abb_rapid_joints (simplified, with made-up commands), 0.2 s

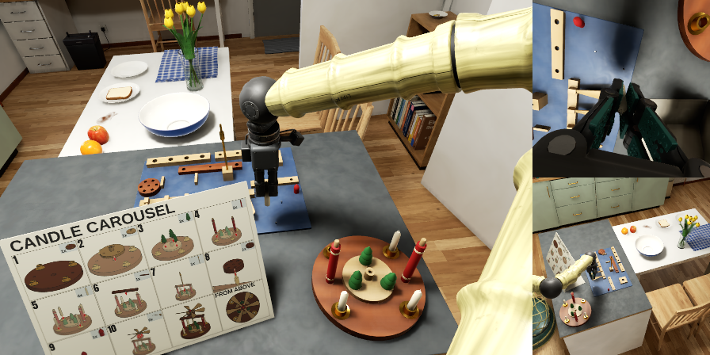R joints 116 45 49 109 101 64 -32, 710 -238 145, 0 0 -100, -100 5 0, 8. Torso joints 742. Base. Camera 158 -214 698, 73 -3 -69, -8 -100 -4
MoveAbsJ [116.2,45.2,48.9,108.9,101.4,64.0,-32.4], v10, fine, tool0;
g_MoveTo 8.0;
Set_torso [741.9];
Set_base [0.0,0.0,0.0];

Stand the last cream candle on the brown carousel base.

MoveAbsJ [118.6,50.9,46.4,113.4,99.0,64.5,-32.9], v300, fine, tool0;
g_MoveTo 5.7;
